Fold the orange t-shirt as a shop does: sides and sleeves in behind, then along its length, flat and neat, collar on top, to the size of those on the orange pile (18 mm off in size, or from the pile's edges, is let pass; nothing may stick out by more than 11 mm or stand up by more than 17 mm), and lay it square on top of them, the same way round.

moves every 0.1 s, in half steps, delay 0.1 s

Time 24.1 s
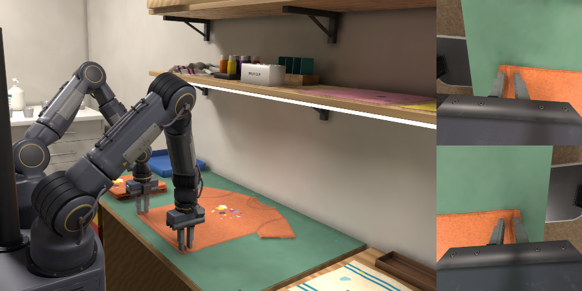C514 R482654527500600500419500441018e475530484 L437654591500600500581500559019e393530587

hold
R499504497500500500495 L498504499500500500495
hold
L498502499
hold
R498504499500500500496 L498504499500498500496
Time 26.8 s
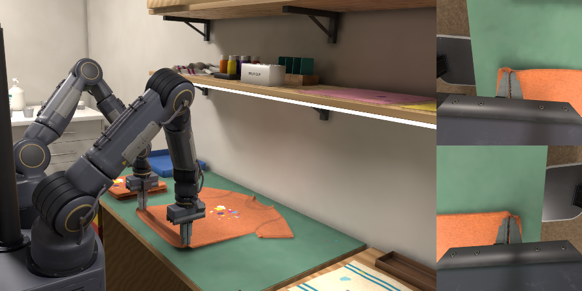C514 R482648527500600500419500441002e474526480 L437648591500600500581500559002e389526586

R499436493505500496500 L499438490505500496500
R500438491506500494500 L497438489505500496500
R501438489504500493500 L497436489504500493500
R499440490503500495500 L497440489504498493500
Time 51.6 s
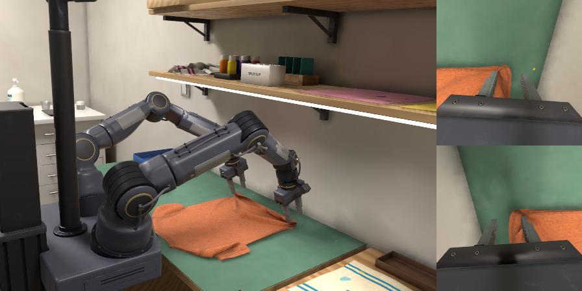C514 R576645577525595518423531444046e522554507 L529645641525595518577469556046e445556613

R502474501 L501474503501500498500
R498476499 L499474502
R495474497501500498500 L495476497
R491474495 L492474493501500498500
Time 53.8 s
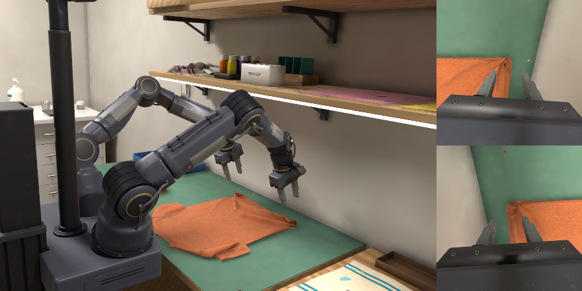C514 R570630573527594520424534444050e518540500 L523629636527594520576466556050e436542611

R484510496 L493510484
R482514495501500498483 L492514482500500500493
R481518494 L490518481e502504501
R481518494500500500491 L488520480500500500491e502504501
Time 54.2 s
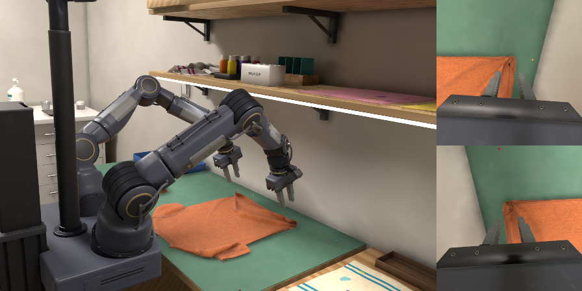C514 R567632573527594520424534444033e517539500 L522632633527594520576466556033e436542611

R479522497 L490522481e505504498
R479524497500500500490 L492524482503500499490e508504498
R482526495 L491526483e510506499
R484526496500500500493 L493526484500500500493
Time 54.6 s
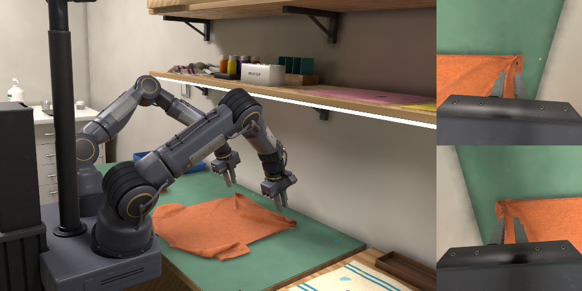C514 R563637572527594520424534444013e517539501 L520637630528594520576466556014e437542610

R488526498 L495526488
R492526498500502500495 L495528493500498500495
R497530498 L497530496
R502530501501500498500 L500528500
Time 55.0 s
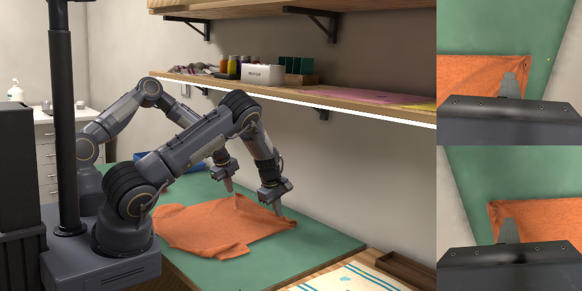C514 R560643571527594520424534444000e517541503 L519643627527594521575466556000e439543610

R504528500 L503528504
R506528501 L504528505
R510522503 L505522507
R509514505 L507514508
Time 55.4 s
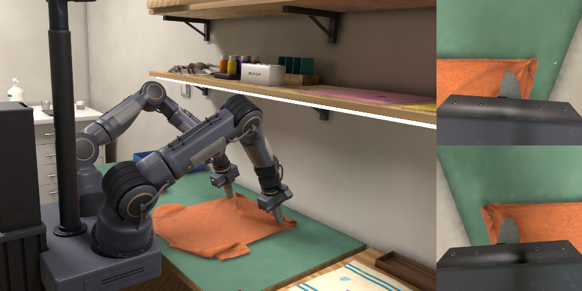C514 R562651572528594520424534444000e518546506 L520650628527594521575466556000e442548611

R513504505 L508506511
R515502506 L511500513501500498500
R519500506 L512500516
R523498508501500498500 L514500519
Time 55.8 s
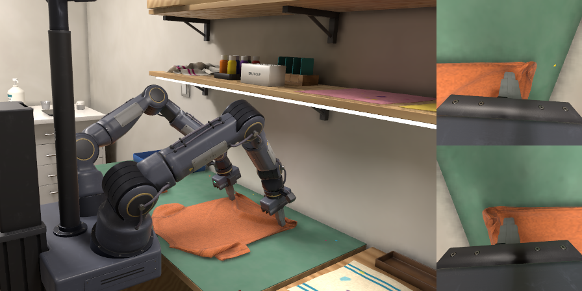C514 R565652573528594520424534444000e520549507 L523652631528594521575465556000e443551612

R525498509 L515498522501500498500
R526498510 L518498521
R526498510503500499500 L518498521
R526498510 L517498523
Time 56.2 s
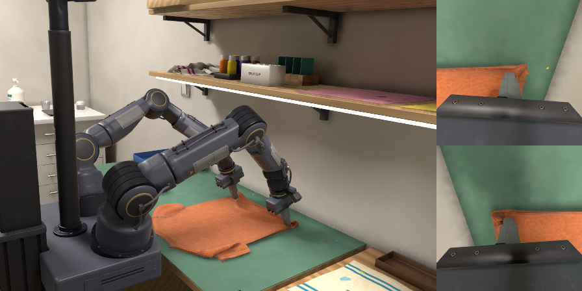C514 R571652576528594521425535445000e522553507 L527652636528594521575465556000e445555613

R526498510501500498500 L517498523501500498500
R526498510 L517498523
R530498512501500498500 L520498522
R532498513 L523498524501500498500
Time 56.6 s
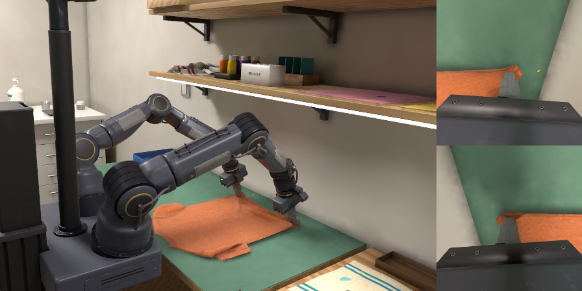C514 R576652578529593521425536445000e523557508 L530652640529593521575464556000e446559614

R530500512501500498500 L522498526
R528498511 L519498524
R525496509 L516498520503500499500
R518498508501500498500 L514498517
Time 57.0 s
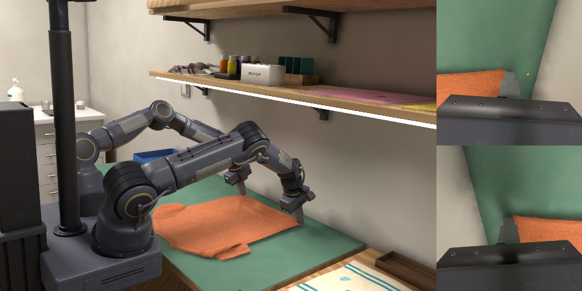C514 R583652581530593522425537445000e524563510 L535652646529593522575464556000e448565614

R511496504 L508496511501500498500
R506492501502500497500 L502492505502500497500
R501480498 L496480503
R499468497502500497500 L496468500502500497500
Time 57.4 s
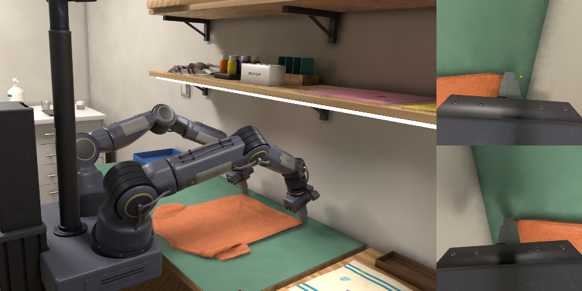C514 R586652582531593522425538445000e524565511 L537652649530593523574462555000e449567613

R499462497504500497500 L497462498502500497500
R497460496504500497500 L497460498502500497500
R494460494 L495460497
R491460492 L491460492
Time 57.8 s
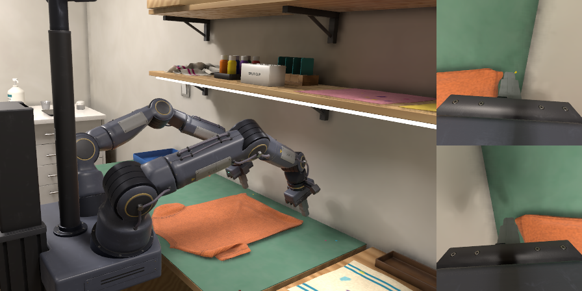C514 R586643581533591524426541446000e523558508 L537643649533591524573459555000e447560613

R482462487 L482460487
R478462483e496468479 L478462483
R473460478e494464474 L472462480
R472464477 L471464479
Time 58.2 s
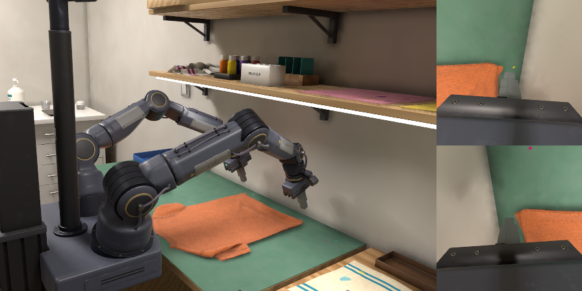C514 R583636579533591525426541446000e522552505 L534636647533591524573459555000e443554613

R469466478 L469466478
R469470478 L469470478
R472472477 L472472477
R474474481 L475474479
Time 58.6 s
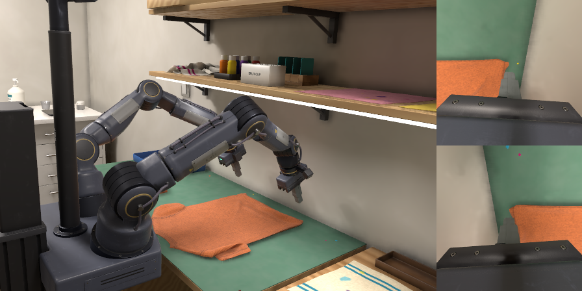C514 R577629575533591524426541446000e520543500 L527629642533591524573459554000e437545612

R477478485 L478478483
R480482487 L480482487
R487488490 L487488490
R492492493 L492492493
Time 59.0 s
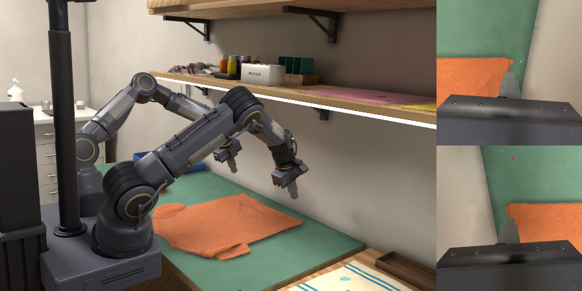C514 R573625571533591524426541446000e517537496 L523625639533591524573459555000e433539611

hold
hold
hold
R494498494500502500510 L494498494500498500510
R489496491502506501507 L487496490498494499507
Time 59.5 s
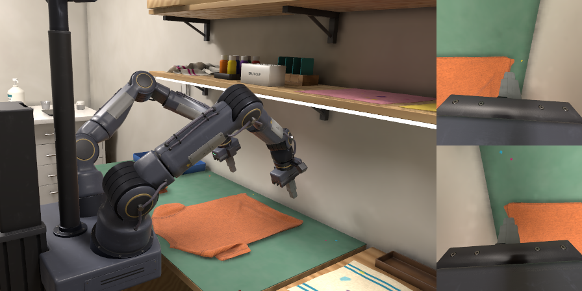C514 R572624571533591524426541446000e516536495 L522624638533591524573459555000e432537611

R481494485503512502500 L478494486497488498500e488490500
R473494478504516505508 L471492482495484497508
R467492470505522507500 L463492477491478495500
R461492464507526508506 L457492471490474494506
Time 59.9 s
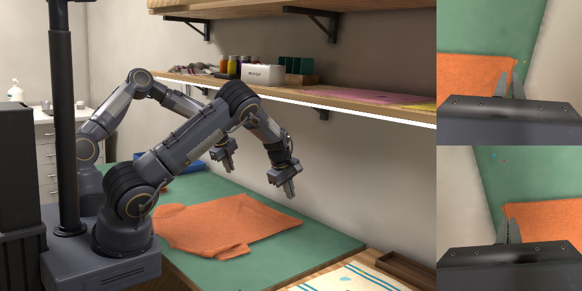C514 R568623568533591524422540453004e514533494 L518623636532592524568460561004e430535610

R457490462509528509500 L453492469489472496500
R455490461509530509508 L451490465489470496504
R455490458509532509500 L449490464489470496500
R455492458509532509503 L448492466489470496500
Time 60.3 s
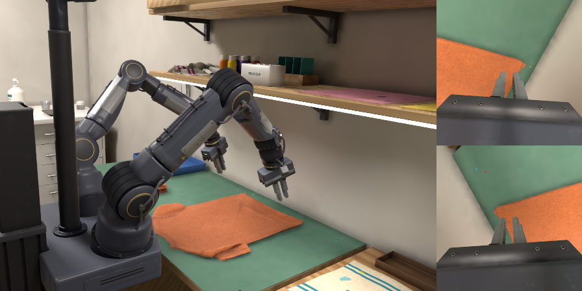C514 R559621559532592522410537475013e507523488 L507621628530592523550464578013e422525605

R453492457508532511500 L448492466487468495500
R454492460508530511503 L448492466487468495505
R455492458508532511500 L447492468489468496500
R455492461509530509503 L449494469489470496503
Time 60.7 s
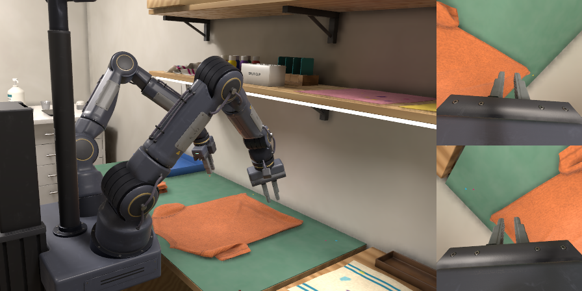C514 R550620551530593521405531497019e502519484 L498620622529593522531469590018e417520602

R455494458509532509500 L450494467489470496500
R455494458506532510503 L450494467488468498504
R455494461503532511500 L450494467488468500500
R455494461502532513503 L449494469488468500503
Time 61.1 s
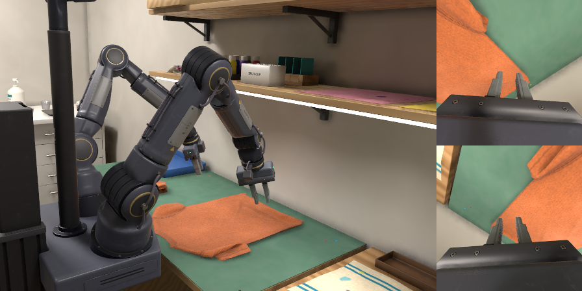C514 R539619542528594519406523524025e493512478 L486619615526594520506478597025e409514596

R455494461502532513500 L449494469487466502500
R456494459502534513504 L449494469487466502503
R456496459502534513500 L450496470489468503500
R455496461500532512503 L450496470489468503504
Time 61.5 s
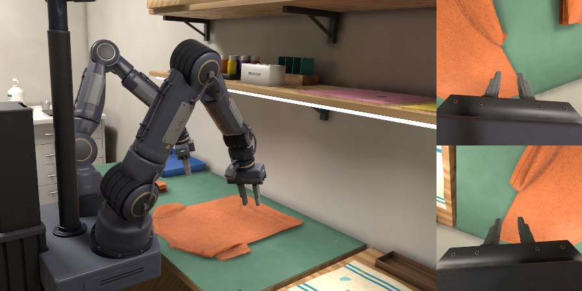C514 R530618534523596514413514547032e487509472 L475618608520596517481486597031e402511591

R455496461500532512500 L450496470487466502500
R456496459502534513503 L448496471487466502500
R457496462502532513500 L451496473489468503500
R461496467500530512500 L456496473489472503504
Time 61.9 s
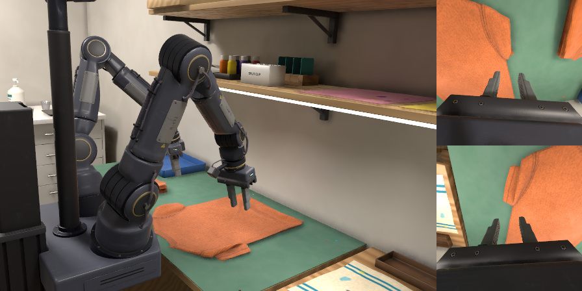C514 R522617526518598511424507565038e483508468 L466617603515598514461493592035e397509589

R468498471501526510500 L463496477490476501500
R474498476501520507500 L469498482493480501500
R480498482502514505500 L477498487495486502500
R488498489500508504503 L486498492497492501500
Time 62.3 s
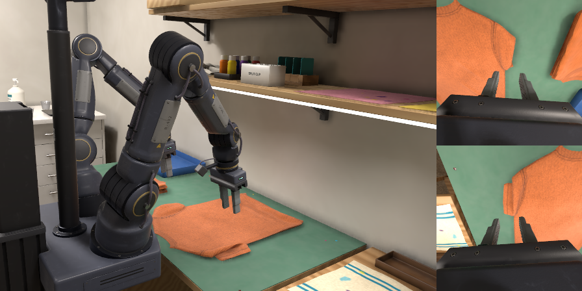C514 R515617520513599509438501578038e479507463 L458617598512599510444499583039e392508586

L493498496
L497500498500498500500
hold
hold
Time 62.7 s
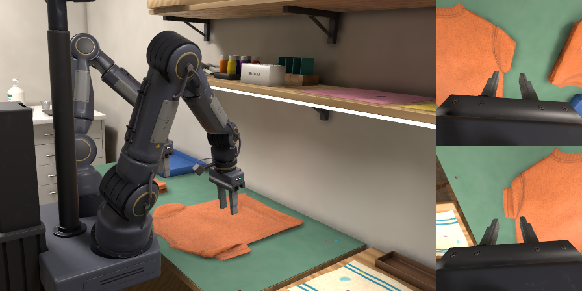C514 R514617519511599508441500580041e479507463 L456617597511599509441499581039e391507586

R497498498
L498498499
hold
hold
hold
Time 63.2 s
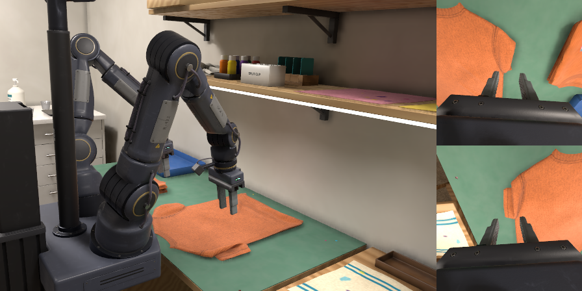C514 R514617519511599508441500580041e479507462 L456617597511599509441499581039e390507586

R503504499 L501504498
R505510498500502500497 L502510497499500502500
R510518499501502503497 L506518494
R512524500500502504500 L508524491496500503500
R514530499500502504500 L508530491496500503500
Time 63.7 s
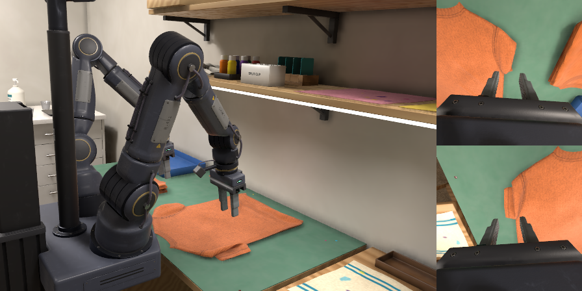C514 R515619519510599508441500581039e481507464 L457619597510599508441499581039e393508587

R514534499500504504500 L509534491496500503497
R513536501500504504500 L508534491498500503500
R512536500499502506497 L508534491498500503496
R512536500499502506500 L507534492496500503500
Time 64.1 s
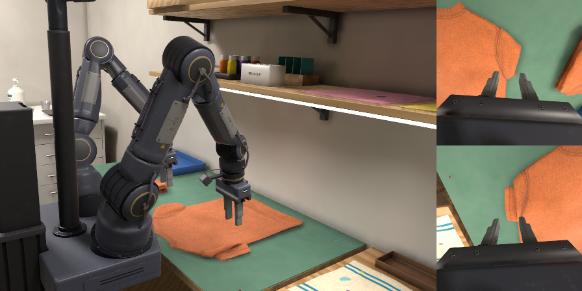C514 R518626519507599507443498582038e487509470 L459626595508600506441500581039e402510590

R509538500500504504500 L507536492496500503500
R504538500500504504500 L504536493498500503500
R502538501500502504500 L502536492498500503500
R502538501500500504500 L502536492496500503500
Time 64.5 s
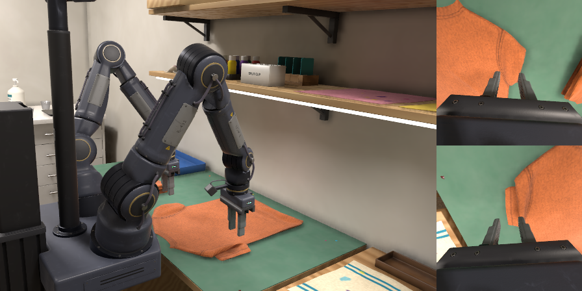C514 R520635519503600507445496584035e494513476 L460634594505600504441500581035e410513593

R500540500498500503500 L503538495496500503500
R499540502 L502538497498500503500
R498538503498500503500 L500536496498500503500
R496536503 L500534496498500503500e531524518
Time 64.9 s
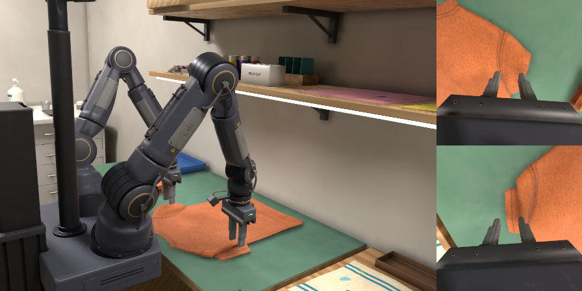C514 R521645520500600505446495584035e502519483 L461644592502600501441500581035e421518595

R497534501499500502500 L500530496498500503500e528522516
R497526501497500501500 L499522497
R497516501 L498514499
L498506499
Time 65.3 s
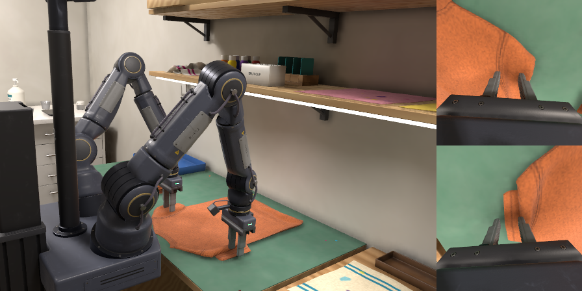C514 R521651520498600504446496584035e505522488 L462649592500600500441500581035e426522597

hold
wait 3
L500500500
hold
hold
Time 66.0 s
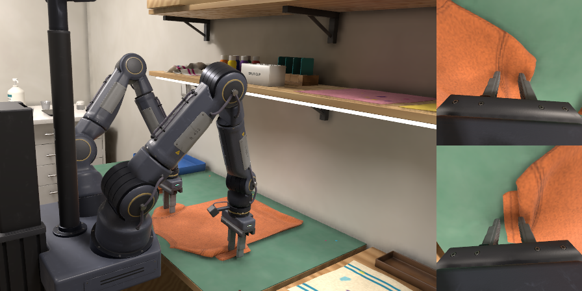C514 R520652520498600504446496584035e505522488 L462650592500600500441500581035e426522598

hold
R498500499
R500502500 L498502499
R500504500 L498504499
R498504499 L498504499
R498504499 L497504501
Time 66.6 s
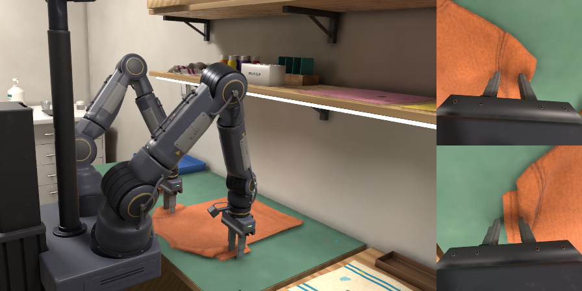C514 R521652520498600504446496584035e506523489 L462651592500600500441500581035e427522598

R498504499 L498504499
R498504499 L498504499
R498504499 L498504499
L498504499
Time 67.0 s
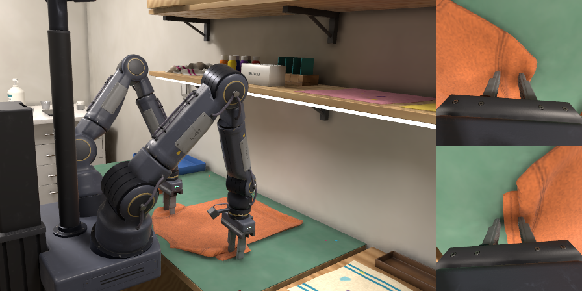C514 R520653520498600504446496584035e506523489 L462652592500600500441500581035e427523598

R498502499 L498504499
hold
R498504499 L498502499
L498502499
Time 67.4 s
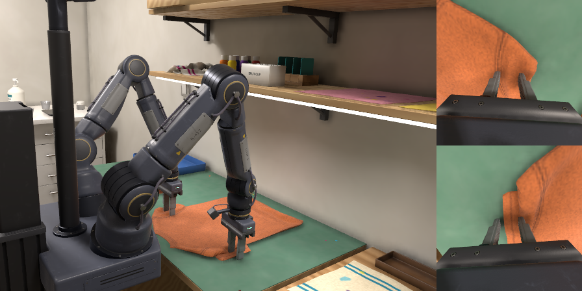C514 R520654520498600504446495584034e506524489 L462653592500600500441500581035e428523598

R498502499
L498502499498500499497
hold
L498502499
hold
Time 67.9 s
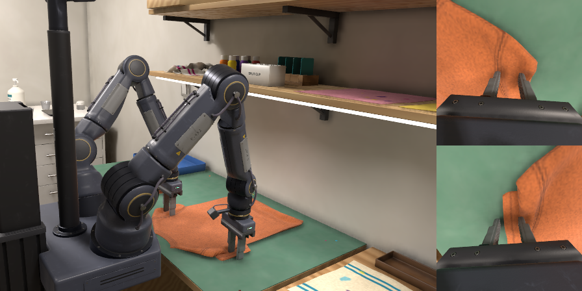C514 R520654520498600504446495584034e506524489 L461653592500600500441500581032e428523598

hold
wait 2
L499502497500500500503
hold
R498502499500500500500 L498502499499500502500
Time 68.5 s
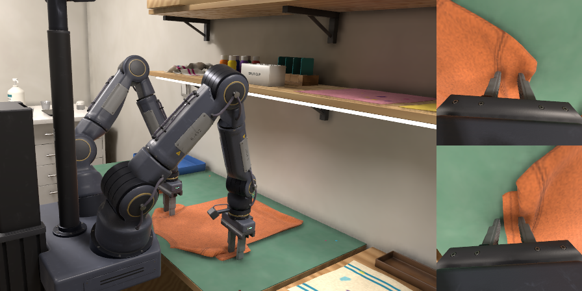C514 R520654520498600504446495584034e506524489 L462653592500600500441500581033e428523598

R498502499501500503500 L498502499503500504497
R498504499503500504500 L498504499506500506500
R498502499503500502500 L498502499509500505500
R498502499 L497502501507500504509
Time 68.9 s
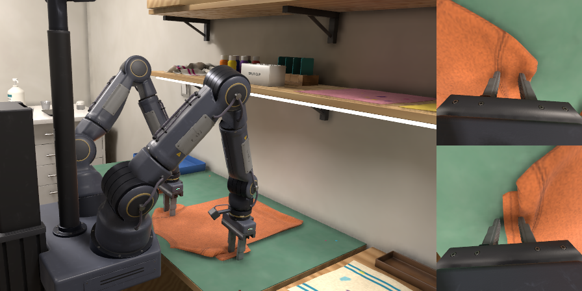C514 R520654520496600506446493584035e508524487 L462653592497600504441495580032e431523595

hold
R498502499500500500495 L498504499500500500497
R498504499
hold
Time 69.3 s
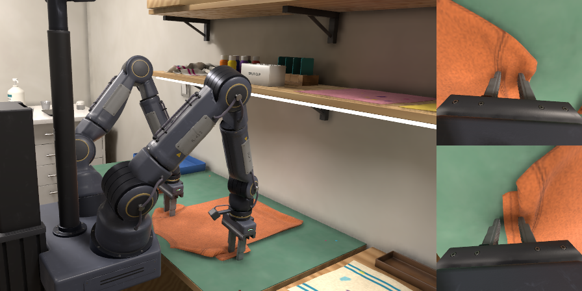C514 R520654520495600507446492584034e508524487 L462653592496600506441493580034e432523594

hold
hold
R498502499
R498502499500500500495 L498502499500500500495
hold
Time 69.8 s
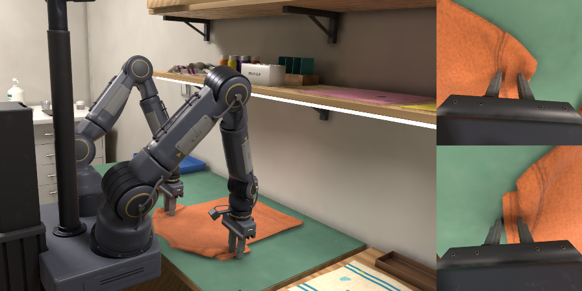C514 R520654520496600506446492584030e508524487 L462653592496600506441493580030e432523594

R498504499 L498504499500500500497
hold
R498502499
hold
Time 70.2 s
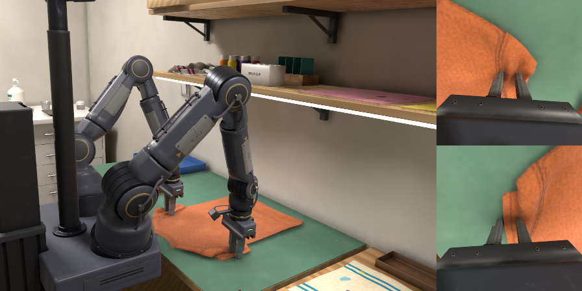C514 R520654520496600506446492584025e508524487 L462653592496600506441493580023e433523593

hold
R498504499
hold
hold
R498502499
hold
hold
R498504499
L498502499
hold
R498502499
L499504497
hold
R498504499
hold
hold
hold
R498502499
hold
hold
R498504499
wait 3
R498502499
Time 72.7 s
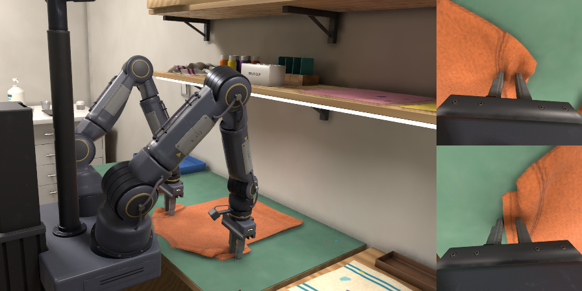C514 R520654520496600506446492584025e508524487 L462653592496600506441493580023e433523593

hold
hold
R498504499
hold
hold
hold
R498502499
hold
hold
R498504499
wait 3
R498502499
hold
R498504499
hold
hold
R498502499
R498502499500498500495 L498502499498502499497
R498504499
L499504497
L499504497
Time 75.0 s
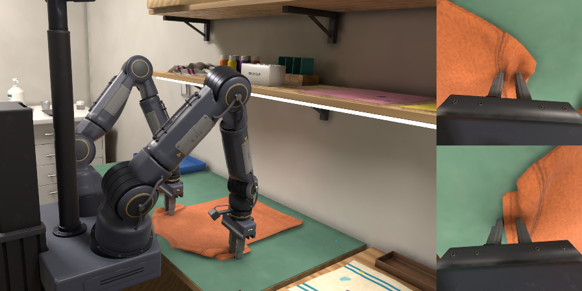C514 R520654520496600506446492584025e508524487 L461653592496600506441493581020e432523594

hold
R497502501
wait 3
R497504501
hold
hold
R497502501
hold
hold
R497504501
hold
hold
R497502501
hold
hold
R497504501
hold
hold
R497502501
hold
hold
R497504501
hold
hold
R497502501
hold
hold
R497504501
hold
hold
R497502501
hold
hold
R497504501
hold
hold
R497502501
hold
hold
R497504501
hold
hold
R497502501
hold
R497504501502500501495 L499504497499500502494
hold
